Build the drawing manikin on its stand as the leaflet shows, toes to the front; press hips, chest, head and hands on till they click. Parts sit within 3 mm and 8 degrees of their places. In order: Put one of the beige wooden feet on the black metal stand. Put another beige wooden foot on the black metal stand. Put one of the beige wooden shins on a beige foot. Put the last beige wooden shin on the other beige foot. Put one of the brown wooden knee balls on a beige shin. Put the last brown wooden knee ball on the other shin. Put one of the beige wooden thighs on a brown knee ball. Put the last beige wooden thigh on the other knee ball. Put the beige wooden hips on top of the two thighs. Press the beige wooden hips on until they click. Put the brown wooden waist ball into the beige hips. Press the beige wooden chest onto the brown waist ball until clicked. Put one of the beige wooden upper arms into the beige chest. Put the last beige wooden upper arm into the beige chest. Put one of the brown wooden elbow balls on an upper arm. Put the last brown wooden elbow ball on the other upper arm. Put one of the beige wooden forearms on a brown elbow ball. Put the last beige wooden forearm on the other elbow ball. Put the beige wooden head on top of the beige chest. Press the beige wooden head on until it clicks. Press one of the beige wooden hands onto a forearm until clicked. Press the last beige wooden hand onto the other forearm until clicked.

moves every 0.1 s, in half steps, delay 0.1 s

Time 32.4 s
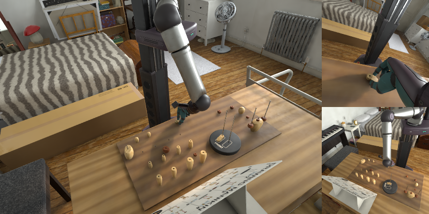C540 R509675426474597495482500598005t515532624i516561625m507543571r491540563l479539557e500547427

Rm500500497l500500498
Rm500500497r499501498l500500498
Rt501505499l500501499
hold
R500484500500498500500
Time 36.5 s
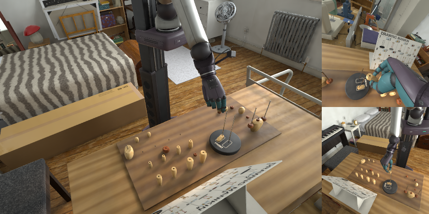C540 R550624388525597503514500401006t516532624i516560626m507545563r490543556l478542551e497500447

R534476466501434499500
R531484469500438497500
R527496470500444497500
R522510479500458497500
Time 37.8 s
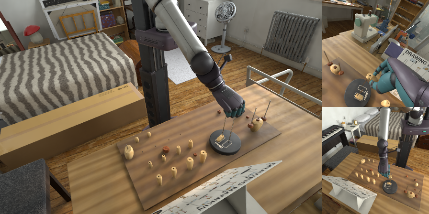C540 R558625381520597516561500421006t516531624i515561625m507544566r490542558l479541553e484515440

R500508506
R500510503
R500510503
R500508503
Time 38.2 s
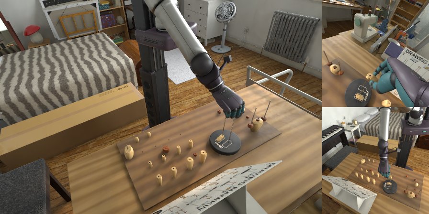C540 R558627381521597515561499420006t516531624i515561625m507544566r490542558l479541553e483517439

R500506503
R500504503
hold
hold
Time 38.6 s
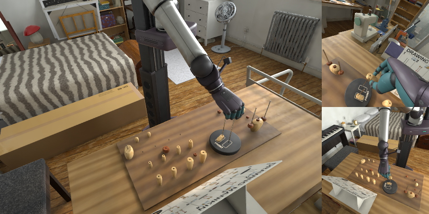C540 R558628381521597515561499420006t516531624i515561625m507544566r490542558l479541553e483517438

R500500503
hold
hold
R500516503
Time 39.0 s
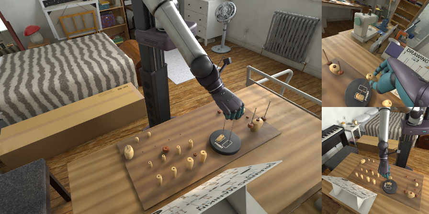C540 R558628381521597515561499420006t516531624i515561625m507544566r490542558l479541553e483518438

R500536503497500500500
R500562503
R500578503
R499590501t500505499m500500501r500500501l500500501
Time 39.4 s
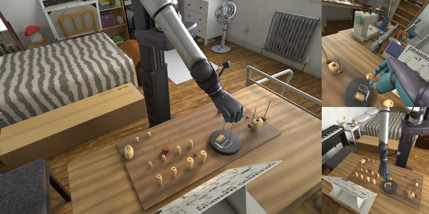C540 R558635381521597514561499420006t516531624i515561625m507544566r490542558l479541553e482525435

R500596503500500500500
R499596501
R500596503i501494499
R500596503t500505499i501495499
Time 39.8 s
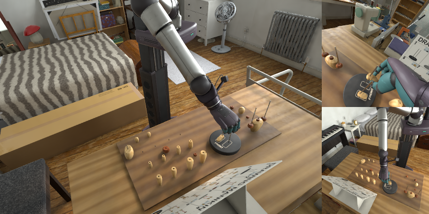C540 R558651381521597515561499421006t516531624i515561625m507544567r490542559l478541554e482539431

R500592503
R500578503
R500560503
R500536503
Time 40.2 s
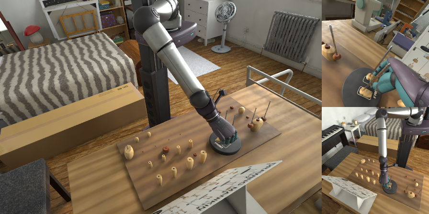C540 R558666381521597515561499421006t515531624i516561625m507544567r490542559l478541554e481552429

hold
R499504501
hold
hold
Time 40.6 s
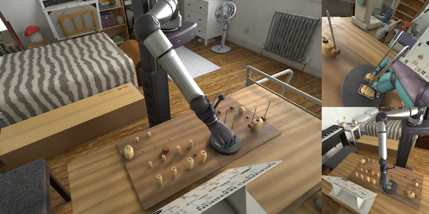C540 R558669381521597514561499421006t515531624i516561625m507544567r490542559l478541554e481555429

Rt500503499i500498499
Rt501500500i500499500
Rt500498500i500502500
Rt500497500i500503500
hold
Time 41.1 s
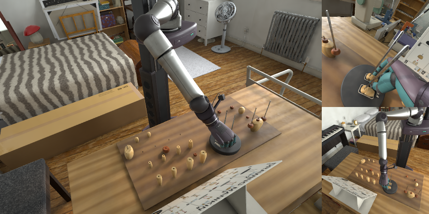C540 R558669381521597514561499420009t515530624i516563625m507544567r490542559l478541554e481555429

Rm500500501r500500501l500500501
Ri500501500m500500502r500500502l500498503
Rm499501503l500499504
Rm499501503r500500502l501499503
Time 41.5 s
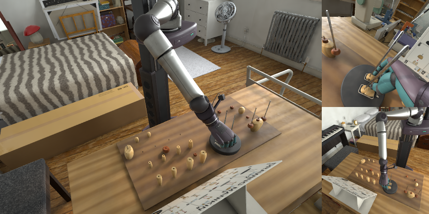C540 R558669381521597514561499421012t515528624i516565625m507544569r490542561l478539557e481555429

Ri499501500m500500502r500500502
R494488497m500500502r500500502l501500502
R482472490501502501500m500500502r500500502
R459454479501508501500m500500502l500500501
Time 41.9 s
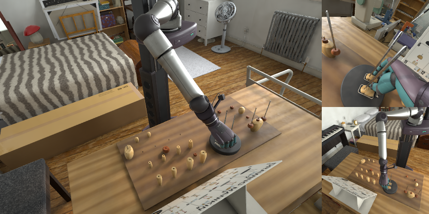C540 R557668381521597515560499420012t515528624i515566625m506545571r490542564l479539559e481553429

R433446469503520500500r500499501
R412446463503532497500m500500501r500499501
R399452462504542496500m500499501
R395460461503546494500r500499501
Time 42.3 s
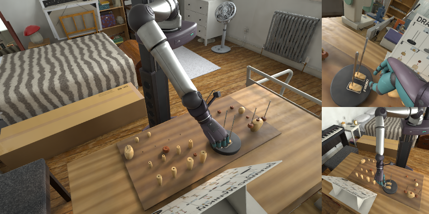C540 R545659374524596513547500412012t515528624i515566625m506544573r490541565l479539559e475544432

R396464463501548496500m500499501
R396468463501548496500
R395472464501548496500
R393478463501548496500
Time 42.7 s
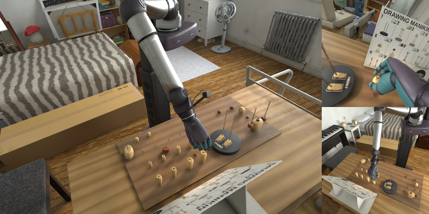C540 R527654367529595506521500402012t515528624i515566625m507543574r490540566l479539559e469538436

R392484464501548496500
R392488461498548496500
R393494463498548496500
R393498463498548496500e488496508
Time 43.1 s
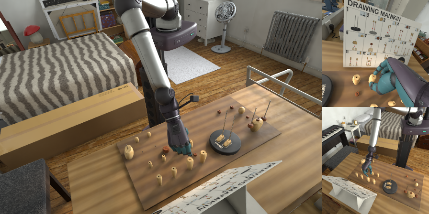C540 R510652360533594498493500400012t515528624i515566625m507543574r490540566l479539559e466536438

R393502463498548496500e493504502
R405508465498544496500e500510497
R425518467500538497500e508518491
R453524474500528497500e515524487
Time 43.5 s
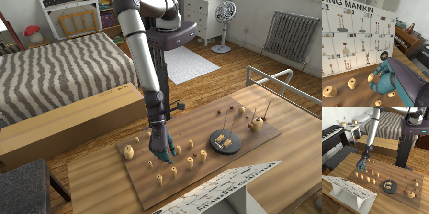C540 R493654353534593489468500405012t515528624i515566625m507543574r490540566l479539559e465537438

R481528483
R500524492
hold
R504504501499502501500
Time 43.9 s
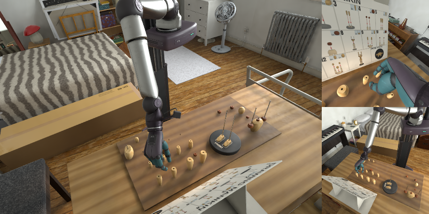C540 R491658350534593487462500408012t515528624i515566625m507543574r490540566l479539559e467541436

hold
hold
hold
R501502501t500495500i500505500
R504508501
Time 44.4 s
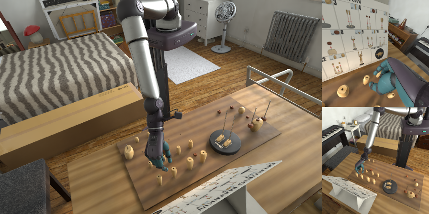C540 R492658350533593486461500408012t515528624i515566625m507543574r490540566l479539559e468541436

R511516499
R516524501
R518530498
R520532496
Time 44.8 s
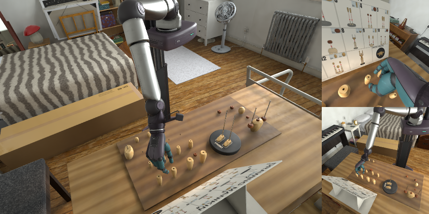C540 R493661350533593486461500408019t515523624i515571625m507543574r490540566l479539559e469544434

R520530496
R517526496
hold
hold
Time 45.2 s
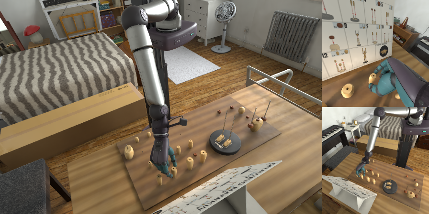C540 R496667349533593486461500408019t515523624i515571625m507543574r490540566l479539559e471549433

hold
hold
Rt500506500i500495500
hold
Ri500495500
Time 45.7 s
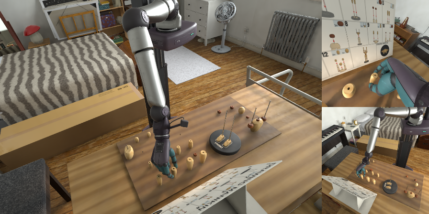C540 R497667349533593486461500408013t515527624i515568625m507543574r490540566l479539559e471549433

Rt500504500i500495500
Rt500504500i500495500
Rt500504500i501495500
Rt500501499i500498499
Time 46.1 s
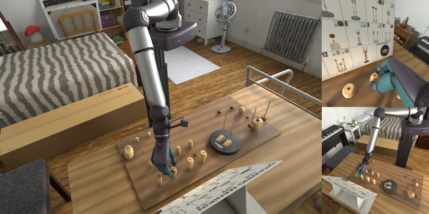C540 R497667349533593486461500408008t515530625i515564626m507543574r490540566l479539559e471549433

Rt500505498i501494498m500500499r500500499l500500499
Rt501510497i501490497m500500497r500500497l501500497
Rt501511497i501490497
Rt501511497i501490497m500500497r500500497l501501497
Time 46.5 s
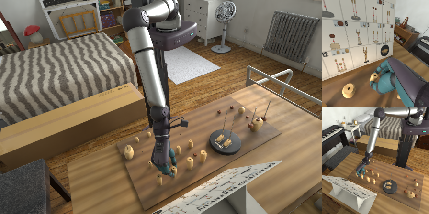C540 R497667349533593486461500408006t515531624i515562625m507543571r490540563l479539557e471549433

Rm500500497r500500497
Rm500500497r500500497l500500498
Rm500500497r500500497l500500498
hold
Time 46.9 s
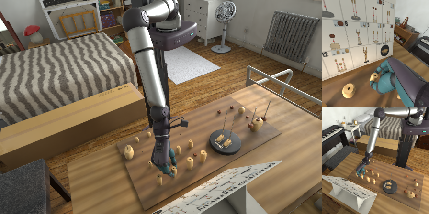C540 R497667349533593486461500408006t515531624i515562625m507543567r491540559l479540554e471549433

Rm500500497r500501497l500501498
R500496503
R500478503m500500497l500501498
R503456506m500501498r499501499
R519430515500496500500
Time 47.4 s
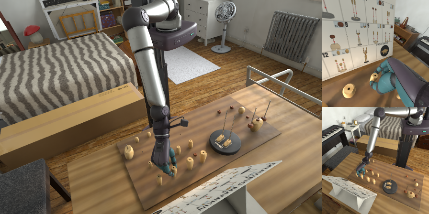C540 R497664349533593486461500408007t515531624i515562625m507544564r490541557l478541552e471546433

R538416529500492500500
R562412545500488500500m500501499r500502499l500501499
R578414560500486500500
R590418568500484500500
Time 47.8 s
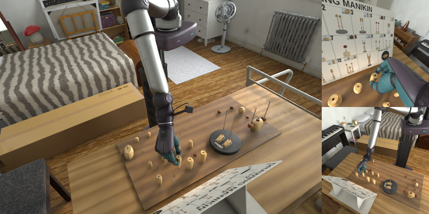C540 R505651355534593487466500406007t515531624i515562625m507545563r490543556l478542551e473532436

R594422572500484500500e521418524
R597424572501482499500
R597424572501482499500
R595422570500482500500
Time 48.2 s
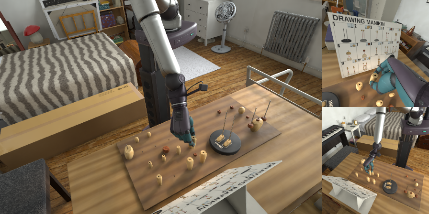C540 R521638367535593491475500403007t515531624i515562625m507545563r490543556l478542550e478518440

R596422573500484500500
R596422573500484500500
R596424573500484500500
R595424570500482500500
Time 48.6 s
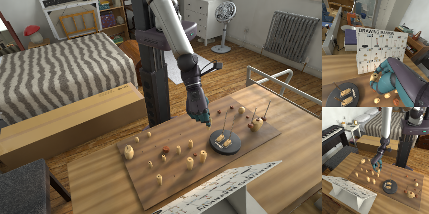C540 R537625378535593494484499401007t515531624i515562625m507545563r490543556l478542550e486505446

R594430569501482499500e556434543
R584446562501484499500e548450536
R569466555501488499500e536468522
R546494536500492500500e520494505
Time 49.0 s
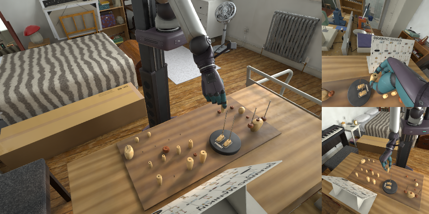C540 R552615389536593497493500400007t515531624i515562625m507545563r490543556l478542550e495496452

R524512519e505510488
R507516507e496516486
R500510503
hold
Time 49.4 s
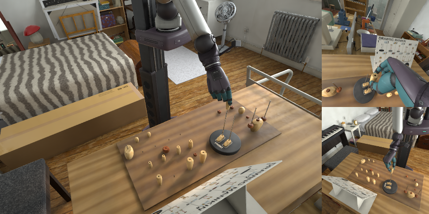C540 R555617391536593498495500400007t515531624i515562625m507545563r490543556l478542550e495497450

hold
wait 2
R499502501501500501500
R499504501
R499508501
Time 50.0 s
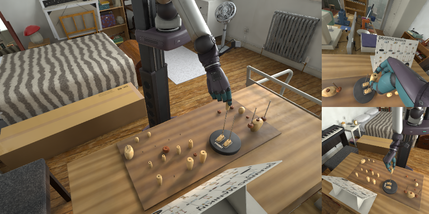C540 R555618391536593498495500400007t515531624i515562625m507545563r490543556l478542550e496498450

R497510503
R497510503
R499508501
R499508501
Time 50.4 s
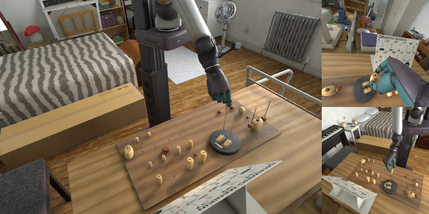C540 R555620391535594499495500400007t515531624i515562625m507545563r490543556l478542550e496499449

R499506501
R499504501
hold
hold
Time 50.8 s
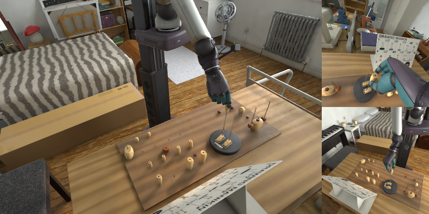C540 R555621391535594498495500400007t515531624i515562625m507545563r490543556l478542550e495500448

hold
R500514503
R500532503
R499556501
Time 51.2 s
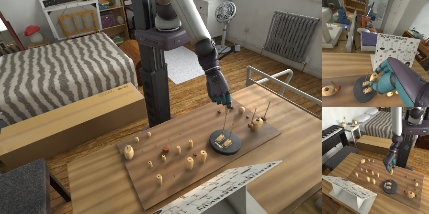C540 R555623391535594499495500400007t515531624i515562625m507545563r490543556l478542550e495502447

R499572501
R499584501
R499588501t502510497
R497590503e485590454
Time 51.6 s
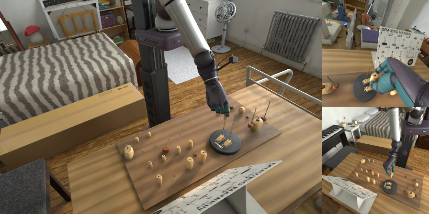C540 R555638391535594499495500400007t516531624i515562625m507545563r490543556l478542550e493514439

R499590501e484592458
R499588501e487590464
R499584501e493586469
R497572503e497576476
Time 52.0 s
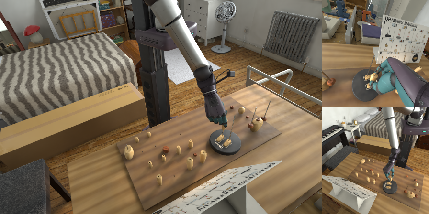C540 R555651391535594499495500400007t516531624i515562625m507545563r490543556l478542550e491529432

R497556503e496558483
R499534501e498536490
Re498518496
hold
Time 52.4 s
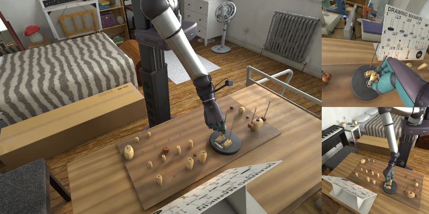C540 R555659391535594499495500400007t516531624i515562625m507545563r490543556l478542550e490536430

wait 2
Rt500508498i501493498
R500500503t500503499i500498499
Rt500499500i500501500
R496498502t500497500i500503500
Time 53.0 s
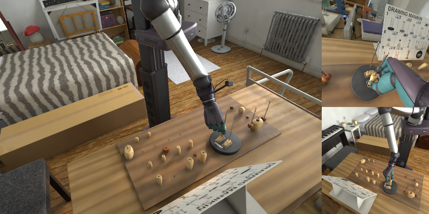C540 R555659391535594498495500400009t516530624i515563625m507545563r490543556l478542550e490536430

R476490503t500495500i500505500
R453480501499500501500t500493500i500507500m500498503r500498504l500498503
R424474485499502501500t499495500m500498507r500499504
R403476466500504500500m499499509r500498507l501498506
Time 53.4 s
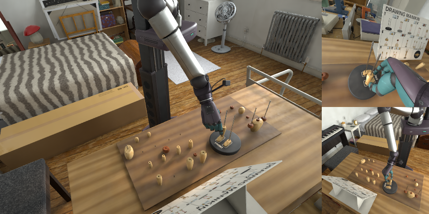C540 R548657390535594498495500400018t516523624i515570625m507543566r490542559l478540553e485534431

R387484446500506500500r500500504l501499503e423490525
R382490434500508500500m500500504r500500503e423500525
R379492428500508500500m500500502r500500502l500500502
R380492427500508500500m500500502r500500502
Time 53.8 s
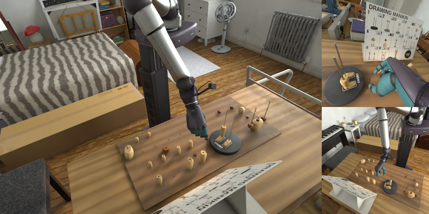C540 R530655380535594497491500400019t515523624i515571625m506543573r490541563l479539557e473532436

R379492425500508500500r500500502
R379494425500508500500l500500502
R379494425499508499500r500499501
R380494427499508499500r500499501
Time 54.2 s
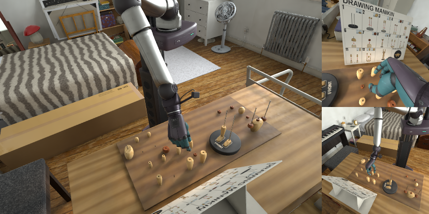C540 R510654367535594495487500401019t515523624i515571625m506543574r490541565l478539559e464534439

R382494425499508499500
R382494425500508500500l501500500
R383494426500508500500
R385496428500508500500
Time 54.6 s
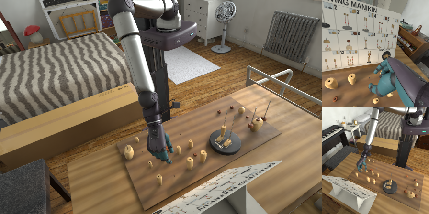C540 R490653353535593494482500402019t515523624i515571625m506543574r490540566l479539559e458540441

R402506435499508501500
R426516444
R463522464499504501500
R491524481
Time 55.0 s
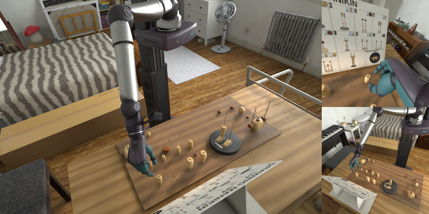C540 R476655343535594493479500402019t515523624i515571625m506543574r490540566l479539559e457549440

R503518494
R503510500499502499500
hold
hold
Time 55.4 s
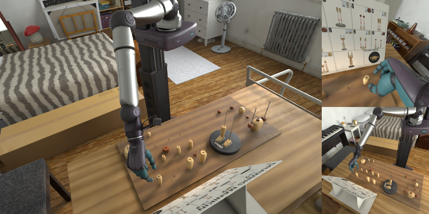C540 R477658342535593492478500402019t515523624i515571625m506543574r490540566l479539559e457552439

hold
hold
R509508502
R516520501
R523534499
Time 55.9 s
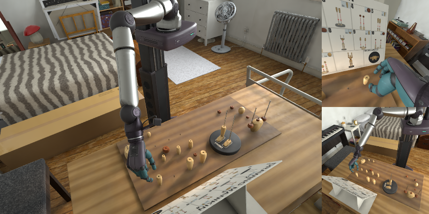C540 R478659342535593492478500402019t515523624i515571625m506543574r490540566l479539559e458553439

R524540497
R524536497
R520530499
R511518499
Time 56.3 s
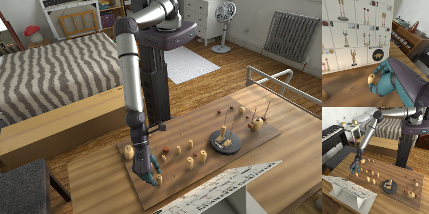C540 R481666341535593492478500402019t515523624i515571625m506543574r490540566l479539559e461558438

hold
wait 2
Rt500504500i500496500
hold
hold
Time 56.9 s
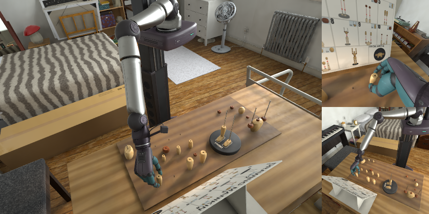C540 R482667341535593492478500402017t515524624i515569625m506543574r490540566l479539559e461560437

Rt500503500i500496500
hold
Rt500503500i500496500
Rt500503500i500496500
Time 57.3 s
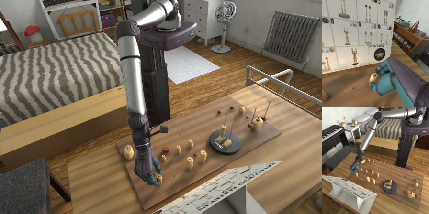C540 R482667341535593492478500402010t515529624i516564625m506543574r490540566l479539559e461560437

Rt500503500i500496500
Rt500503500i500498500
Ri500497499
Rt500506498i501493497m500500498r500500498l500500498
Rt500510497i501489496m500500497r500500497
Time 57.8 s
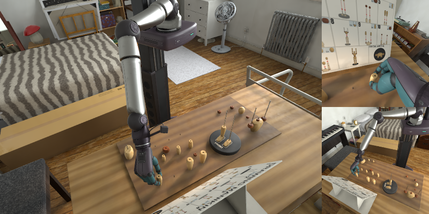C540 R482667341535593492478500402008t516530624i515563625m506543574r490540566l479539559e461560437

Ri501490497m500500497r500500497l501500497
Rt501510497m500500497r500500497
Rm500500497r500500497l501500498
Rm500500497r500500497l500500498
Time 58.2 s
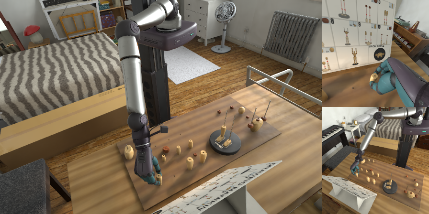C540 R482667341535593492478500402007t515531624i515562625m506543570r490540562l479539556e461560437

Rm500500497r500500497l500500498
hold
Rm500500497r500501497l500501498
R500486503
